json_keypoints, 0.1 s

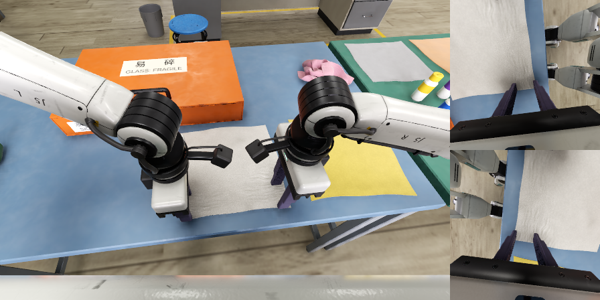R 337 -125 17, 0 0 -100, 99 13 0, 46. L 309 86 16, 0 0 -100, -99 -13 0, 46. Base. Head 0 55. Camera 142 0 461, 57 0 -82, 0 -100 0
{"right": {"points": [337.5, -126.1, 136.6, 304.3, -129.6, 16.7, 369.6, -121.3, 16.4]}, "left": {"points": [308.9, 86.8, 136.4, 276.3, 82.3, 16.3, 341.7, 90.6, 16.4]}, "base": [0.0, 0.0, 0.000], "head": [-0.001, 0.959]}

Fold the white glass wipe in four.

{"right": {"points": [339.1, -126.7, 134.8, 305.9, -130.0, 14.9, 371.2, -121.7, 14.7]}, "left": {"points": [310.2, 86.8, 134.6, 277.8, 82.2, 14.6, 343.1, 90.5, 14.6]}, "base": [0.2, 0.1, 0.000]}
